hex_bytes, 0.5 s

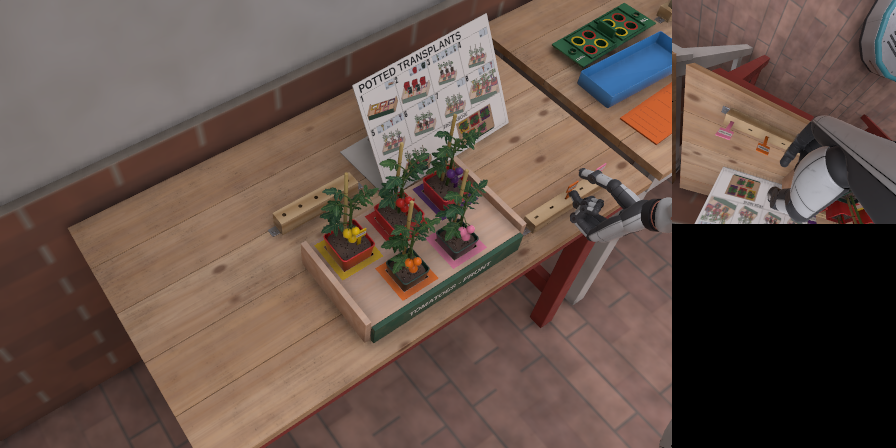R 551 1198 952, -50 12 86, -10 97 -20, 23, tips 21 36 176, 22 97 178, 9 62 105, -14 57 94, -30 55 85. Base. Camera 2119, 0 82 58, 100 0 0

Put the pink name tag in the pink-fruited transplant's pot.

99B9557D7828A75B2DD55800800800800800800800800800800800800800800800800800800
